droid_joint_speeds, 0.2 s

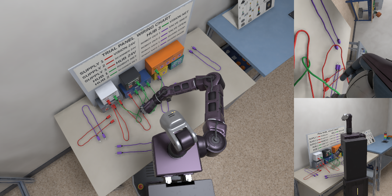R joints 84 21 -122 102 -31 19 32, 373 110 142, 34 63 -70, -90 43 -4, 16, tips 12 19 104, 13 60 105, 5 36 62, -8 34 55, -18 33 50. Torso joints 802. Base. Camera -53 111 1322, 38 -3 -92, -9 -100 -1

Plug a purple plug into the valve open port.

[-0.02, -0.46, -0.11, 0.19, -0.07, -0.28, 0.08, 0.80, 0.000, 0.000, 0.000, 0.000, 0.000, 0.000, 0.000, 0.000, 0.000, 0.000, 0.000, 0.000, 0.000, 0.000, 0.000, 0.000, 0.000, 0.000, 0.00]
